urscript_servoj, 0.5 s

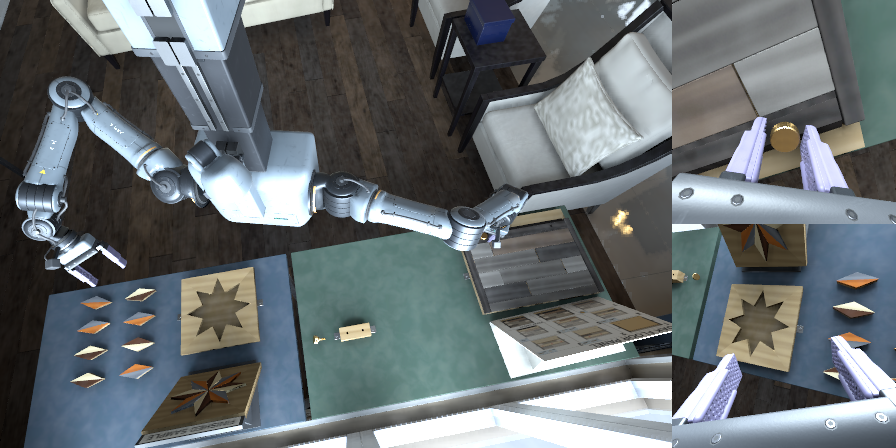R joints 49 134 -50 131 -40 44 -89, 293 -436 342, 35 45 -82, 56 -80 -20, 94. L joints 103 71 108 72 62 13 -72, -39 781 57, 0 0 -100, -29 -96 0, 37. Torso joints 432. Base. Camera 520 306 1331, -40 -7 -91, -10 99 -4
servoj([0.8483, 2.3443, -0.8640, 2.2930, -0.6959, 0.7751, -1.5614]) # right
rq_move(0) # right
servoj([1.7971, 1.2365, 1.8869, 1.2609, 1.0839, 0.2252, -1.2620]) # left
rq_move(154) # left
set_torso([0.432])
set_base([0.000, 0.000, 0.0000])

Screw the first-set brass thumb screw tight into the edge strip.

servoj([2.0178, 1.2491, 1.7909, 1.2921, 0.9770, 0.2993, -0.2528]) # left
